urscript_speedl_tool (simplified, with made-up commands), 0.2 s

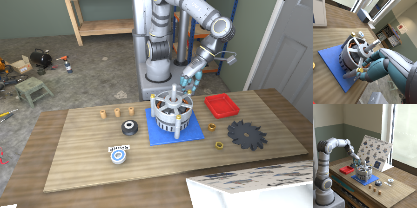R 112 395 515, 1 100 -1, -92 1 -39, 12, tips 13 22 104, 13 57 105, 5 36 62. Base. Camera 527, -1 67 74, 100 1 0

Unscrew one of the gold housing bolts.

speedl(in_tool([0.003, -0.001, 0.001, -0.02, -0.02, 0.11]), a=5)
rq_move(217)
set_thumb([0.000, 0.000, 0.000])
set_index([0.000, 0.000, 0.000])
set_middle([0.000, 0.000, 0.000])
set_base([0.000, 0.000, 0.00])
